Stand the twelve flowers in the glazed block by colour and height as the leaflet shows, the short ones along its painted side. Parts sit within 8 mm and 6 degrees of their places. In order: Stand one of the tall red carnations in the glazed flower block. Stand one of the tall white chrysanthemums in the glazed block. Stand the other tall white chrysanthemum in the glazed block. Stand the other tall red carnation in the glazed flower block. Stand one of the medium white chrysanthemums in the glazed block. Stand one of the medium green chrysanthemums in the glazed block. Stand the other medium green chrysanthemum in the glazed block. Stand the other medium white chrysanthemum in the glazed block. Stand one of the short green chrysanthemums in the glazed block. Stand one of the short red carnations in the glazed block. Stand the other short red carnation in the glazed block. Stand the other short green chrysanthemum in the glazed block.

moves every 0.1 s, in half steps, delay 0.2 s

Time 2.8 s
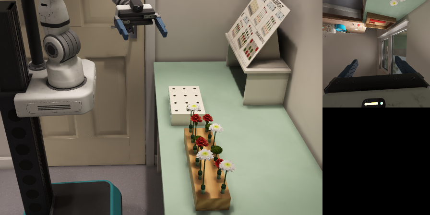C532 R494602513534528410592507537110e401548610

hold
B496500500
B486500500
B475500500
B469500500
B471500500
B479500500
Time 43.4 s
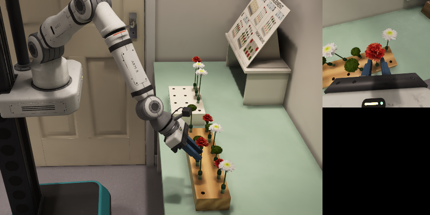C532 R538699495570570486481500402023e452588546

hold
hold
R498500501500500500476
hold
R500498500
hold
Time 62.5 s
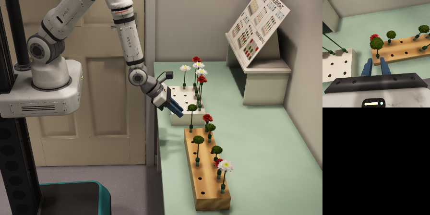C532 R527702564571570495493500400023e457573578

hold
hold
hold
R513512499499500498500
R527526498
R537534496
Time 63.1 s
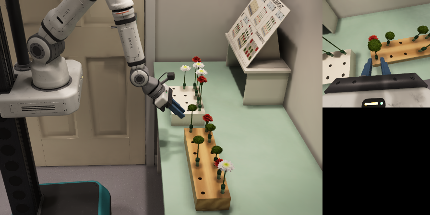C532 R528702563571570494492500400023e457573578

R538536498
R530530499
R521520499
R509508499
R502502499
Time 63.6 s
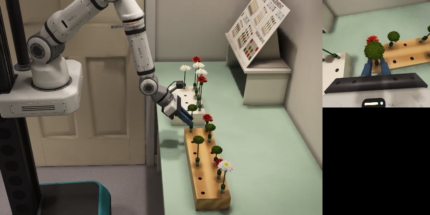C532 R537711562572569494492500400023e466582576

hold
hold
R500500500500500500476
hold
hold
hold
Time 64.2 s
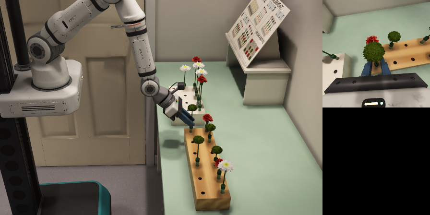C532 R538712562572569494492500400019e467583576

hold
hold
hold
hold
R500482500
R501464502499500503500
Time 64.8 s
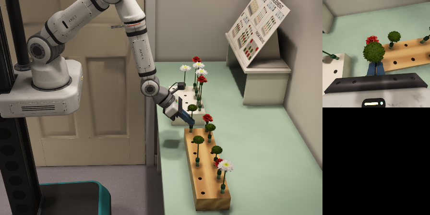C532 R538712562572569494492500400003e467583576

R500448500
R501438502
R500430516
R499430538502498499500
R499448568502494499500
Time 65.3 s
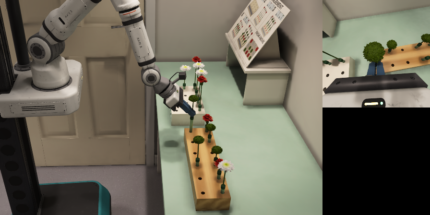C532 R538700563571570494492499400003e460576579

R498472594499492498500
R498488606499492498500
R498496610501492497500
R498500610502490499500
R499504608500490500500
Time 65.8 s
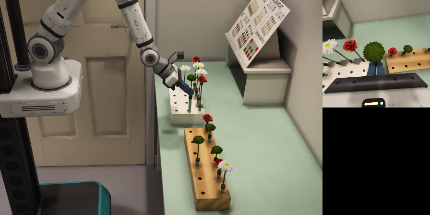C532 R538690585572569498498499400003e453567592

R497506609500490500500
R497508609501490497500
R499510605501492497500
R500514595502492499500
R500518574500494500500
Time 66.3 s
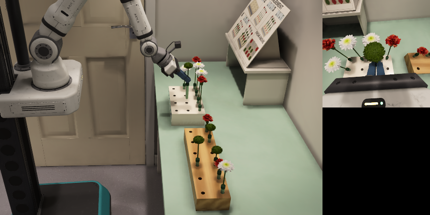C532 R537691615573568504506499400003e454567607

R501518553500496500500
R500514532502496499500
R500510519
R500506507
R499502503
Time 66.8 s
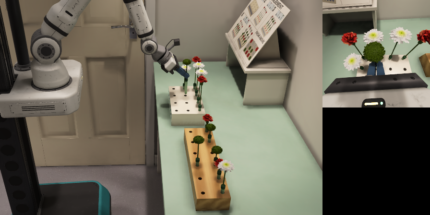C532 R537696630573568508510500401003e458571617

hold
hold
hold
R500508500
R500516500
R500522500
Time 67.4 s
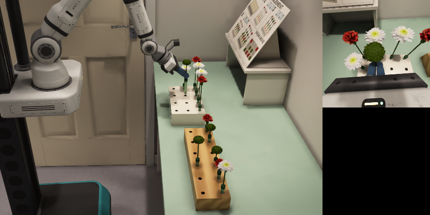C532 R537696631573568508511500401003e458571618

R500526500
R500540500499500503500
R503552501499500505500
R504550502499500505500
R503538501499500505500
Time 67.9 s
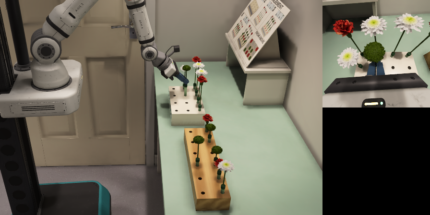C532 R537705631572569507510500401003e463576619

R502518499
R502504499501500502500
hold
R500502500
R500502500500500500521
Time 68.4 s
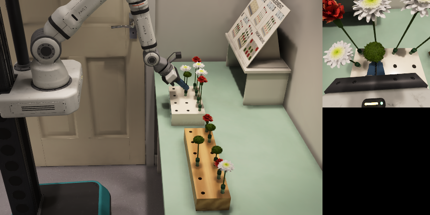C532 R538711631570571507510500401003e468581620

hold
hold
hold
hold
hold
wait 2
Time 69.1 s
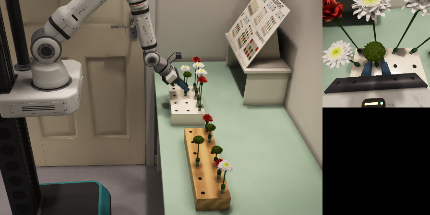C532 R538712631570571507510500401024e468582620

R487488498
R473472497
R453458491
R439452476
R445462442500502500500
R459478411500506500500
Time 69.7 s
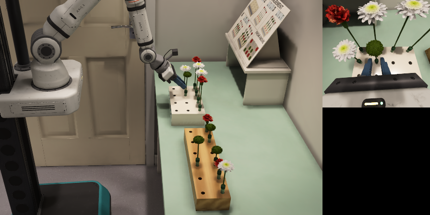C532 R532706630570571507510500401024e463576619

R475490394500508500500
R488496389500508500500
R494498387500508500500
R498498387500508500500
R500498386499508498500
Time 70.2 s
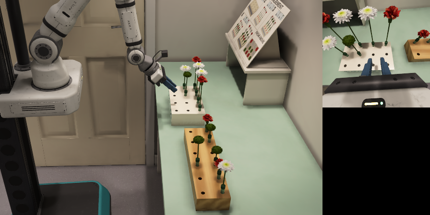C532 R522700607570571504506500400024e457569604

R500500386497510499500
R500500386498510501500
R503498387500508500500
R503500387500510500500
R503500387499510498500
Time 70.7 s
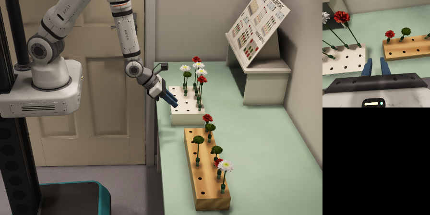C532 R522700576571571498498500400024e455570585

R501498388499508498500
R500500386500510500500
R505500386500510500500
R508500388499508498500
R510502392499508498500
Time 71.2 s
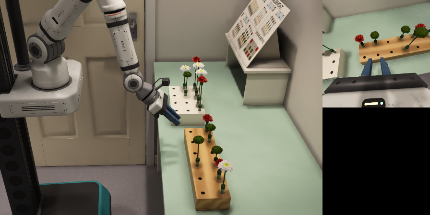C532 R523700545571570493490500401024e452573568

R514502399499508498500
R520504421500506500500
R520504444498504501500
R517502467
R512502481500502500500
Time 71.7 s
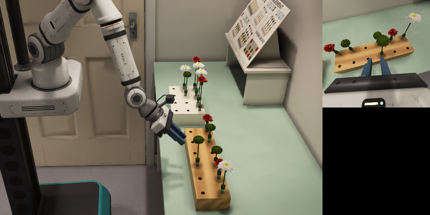C532 R526701518571570489484500401024e450579555

R507502491
R502500496
hold
hold
hold
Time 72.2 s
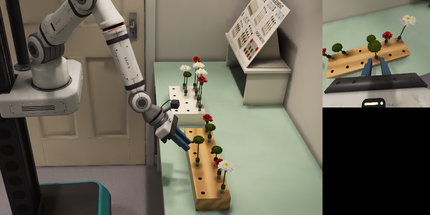C532 R529702513571570487482500402024e451582552

hold
hold
R501500502
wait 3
R512512500
R527526498499500498500
R537536496
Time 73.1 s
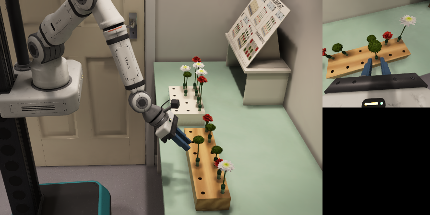C532 R530702513571570487482500402024e451582553

R540536493
R532530495
R521520497
R510510497
hold
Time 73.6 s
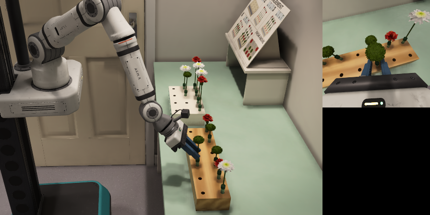C532 R539711512571569487482500402024e459591550

hold
hold
R500498500500502500476
hold
hold
hold
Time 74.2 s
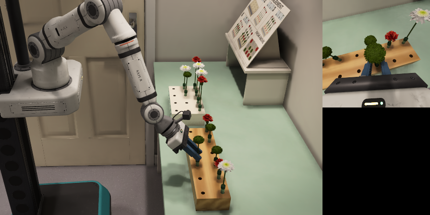C532 R540712511571569487482500402022e460592550

hold
hold
hold
hold
R500484500501500502500
R500466500502500503500
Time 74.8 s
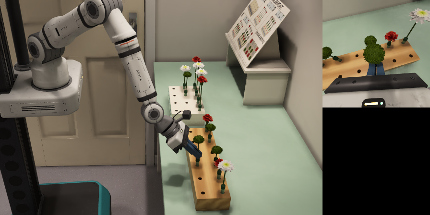C532 R540711511571569486482500402003e460592550

R501448502
R500438504
R500430516500498500500
R498430536
R497446567499498498500
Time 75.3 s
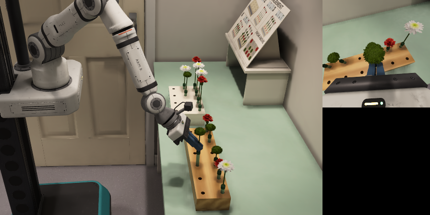C532 R540701511570570487481500402003e456585554

R499468593499496498500
R499486605499494498500
R497494609502492499500
R497498609502492499500
R499498608500492500500
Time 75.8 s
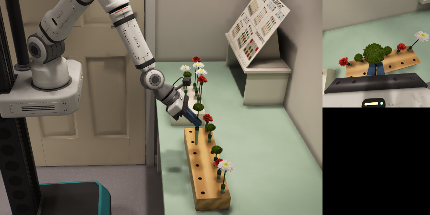C532 R539689531571569488484499401003e452573567

R498502610500492500500
R497502609502492499500
R497502609502494499500
R499502608500494500500
R499504608500492500500
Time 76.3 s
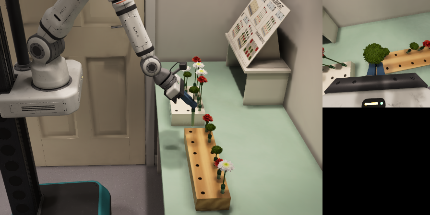C532 R539689561572569494491500400003e452568581

R497504609500492500500
R497506609501494497500
R499506608501494497500
R498510603500494500500
R498514594500494500500
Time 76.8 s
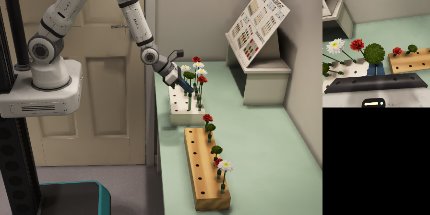C532 R538690590573569498497500400003e454567596

R498518575
R499518554
R500514532500498500500
R500512519
R498506508
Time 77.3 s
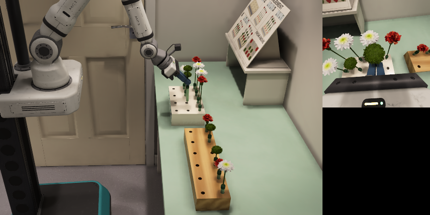C532 R538694613573568500500499400003e457569609

hold
hold
hold
hold
hold
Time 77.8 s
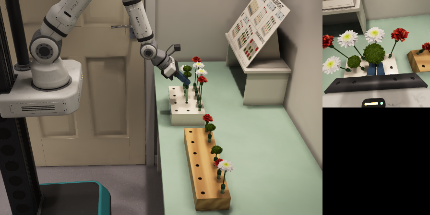C532 R537696615573568500501499400003e458570611

R502508499502500499500
R503516501503500501500
R500522500
R498526501
R500540500499500503500
R504554500
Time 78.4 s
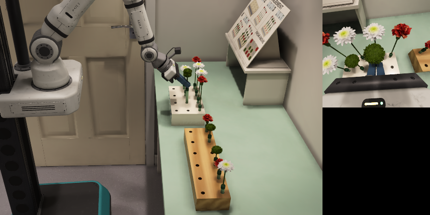C532 R538700615573569501501500400003e461572610

R504550500500500504500
R504534500500500504500
R503516501
hold
hold
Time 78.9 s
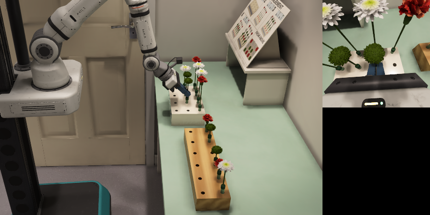C532 R538711615570571501501500400002e469580611

R500502500501500502521
hold
hold
hold
R500498500
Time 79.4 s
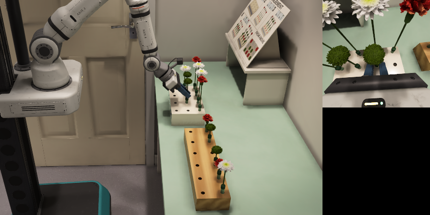C532 R539711615570572501501501400019e469581611

hold
hold
hold
R488488500
R474474499
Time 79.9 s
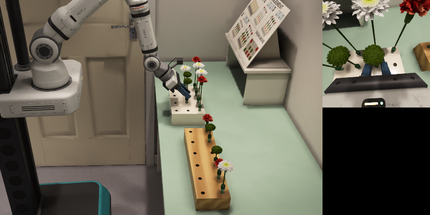C532 R539711615570572501501501400023e469581611

R453460495
R440456482
R447466450
R465480416
R486492397500502500500
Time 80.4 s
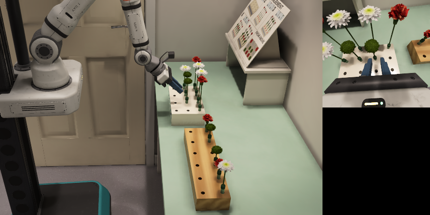C532 R528703612570572501501501400023e461573610

R500496391
R508498391500504500500
R512500391
R515498391499504498500
R515498391497506499500
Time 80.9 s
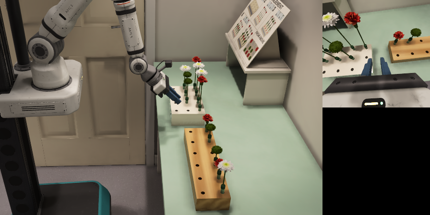C532 R526701584570571500499501400023e457570592

R517500390498506501500
R518500392500506500500
R517500390
R516500393500504500500
R516498393499506498500
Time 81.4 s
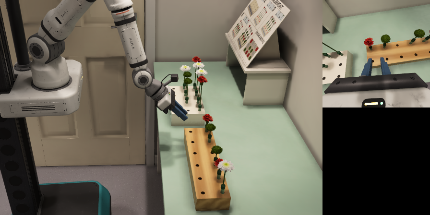C532 R531701555570571497495501400023e456573574

R518498392499506498500
R518500392500506500500
R517500390500506500500
R518498392499506498500
R518500392499508498500
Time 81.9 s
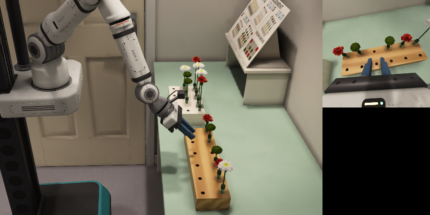C532 R535701525570571494491501400023e455580559

R519502394499508498500
R521500395499506498500
R526500399499506498500
R527502405
R526504426500504500500
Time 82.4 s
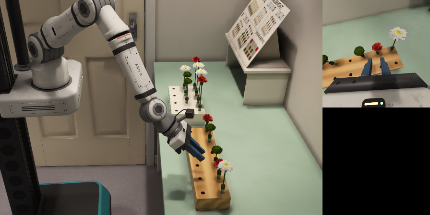C532 R541701496571570490485501401023e454590546

R523504449
R519502470499502498500
R514502480
hold
hold
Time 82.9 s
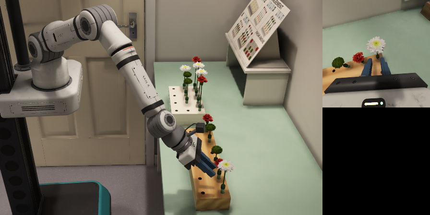C532 R547702480571570488483501402023e456601539

hold
hold
hold
R515510498498502501500
R527522495
R536534495
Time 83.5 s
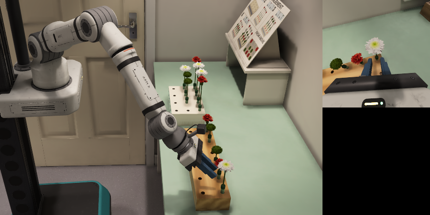C532 R547703480571569488482501402023e456602538

R538536494
R529528494
R519518496
R509508499
hold
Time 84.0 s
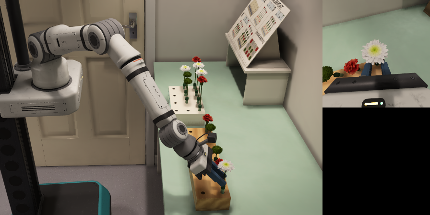C532 R556710478570570487482500402023e462612537

hold
hold
R499500498500500500476
hold
R500500500
hold
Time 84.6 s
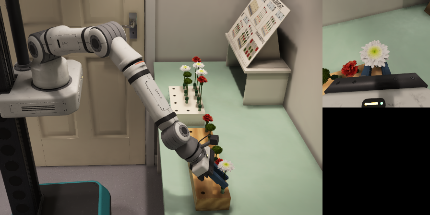C532 R557712478570570487482500402023e463614537

hold
hold
hold
hold
R500482500
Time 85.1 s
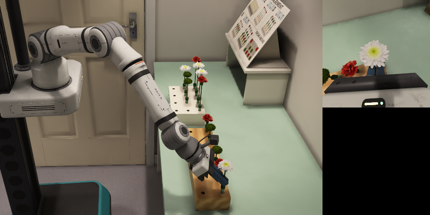C532 R557712478570570487482500402003e463614537

R500464500
R500448500
R497440502
R487430510
R473430521
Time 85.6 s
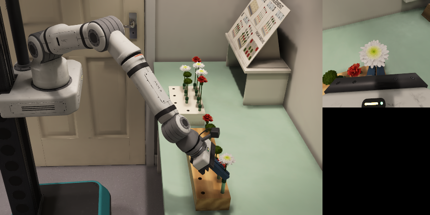C532 R557703478571570487482500402003e462610538

R452446545501498502500
R440468568500496504500
R447484587500494504500
R463492599501494502500
R476500605502494499500
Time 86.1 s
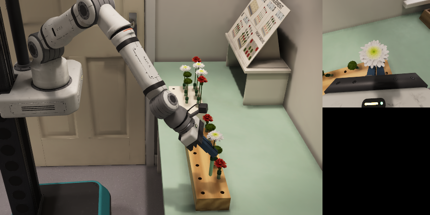C532 R546689489570571488483499401003e454591545

R485502609500492500500
R491502610500492500500
R492502609502494499500
R494502608501494497500
R496502607499494498500
